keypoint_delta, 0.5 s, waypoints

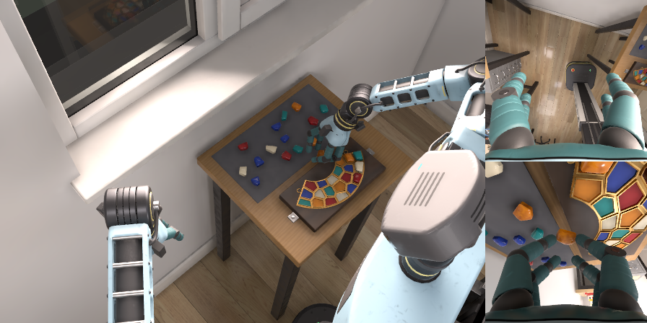R 230 1301 758, -38 91 -16, 39 0 -92, 26, tips 18 -21 131, 19 21 131, -19 16 130, -19 -16 130. L -157 977 341, 0 100 0, 58 0 81, 112, tips 19 66 131, 19 -66 131, -19 -66 131, -19 66 131. Base. Camera 1366, 2 87 49, 100 -2 0

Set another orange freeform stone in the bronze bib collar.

R550508508515499455519499493t500504499i499494498m500499500r500501500 L500500500 B500500500
